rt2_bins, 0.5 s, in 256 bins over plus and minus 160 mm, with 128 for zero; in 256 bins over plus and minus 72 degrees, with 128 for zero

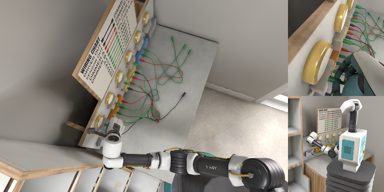R 577 -389 954, 46 -2 -89, -38 -91 -17, 0, tips 16 36 106, 18 57 109, 7 45 63, -10 43 56, -22 42 51. Base. Camera 339 -236 1985, 5 -29 -96, -100 1 -6

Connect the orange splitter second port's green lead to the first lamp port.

0 127 129 127 128 128 128 236 124 106 140 123 151 142 128 128 129 128 128 129 128 128 128 128 128 128
